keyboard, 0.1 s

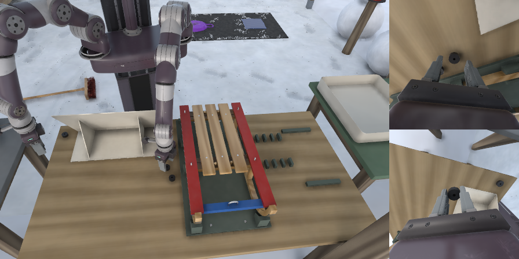R -592 815 616, 0 100 0, -51 0 86, 29. L -96 948 647, 1 100 0, 45 0 89, 53. Base. Camera 994, 2 74 67, 100 -3 0

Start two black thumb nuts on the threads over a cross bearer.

R> x10 L> f4
